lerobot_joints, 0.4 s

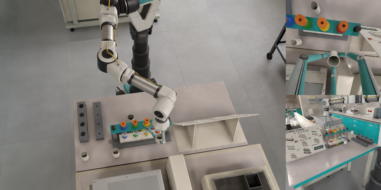R joints 90 29 -95 64 91 -84 -15, 726 -243 205, 1 0 -100, 64 77 1, 34, tips 0 -22 199, 20 12 199, -22 13 199. Torso joints 494. Base. Camera 1296 -630 1624, -50 25 -83, 44 90 1
{"j1.pos": 89.7, "j2.pos": 29.2, "j3.pos": -95.2, "j4.pos": 64.2, "j5.pos": 91.5, "j6.pos": -84.5, "j7.pos": -15.0, "grip.pos": 20, "thumb_x.pos": 0.0, "thumb_y.pos": -22.1, "thumb_z.pos": 198.7, "index_x.pos": 20.0, "index_y.pos": 11.6, "index_z.pos": 199.3, "middle_x.pos": -21.7, "middle_y.pos": 13.0, "middle_z.pos": 199.0, "t1.pos": 494.0, "forward.pos": 0.0, "left.pos": 0.0, "turn_left.pos": 0.0}

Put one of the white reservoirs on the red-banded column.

{"j1.pos": 96.3, "j2.pos": 37.8, "j3.pos": -92.9, "j4.pos": 86.8, "j5.pos": 93.8, "j6.pos": -90.1, "j7.pos": -1.1, "grip.pos": 11, "thumb_x.pos": 0.0, "thumb_y.pos": -11.7, "thumb_z.pos": 195.8, "index_x.pos": 4.0, "index_y.pos": 2.6, "index_z.pos": 194.2, "middle_x.pos": -6.0, "middle_y.pos": 4.7, "middle_z.pos": 194.0, "t1.pos": 492.0, "forward.pos": -0.1, "left.pos": 0.0, "turn_left.pos": 0.0}
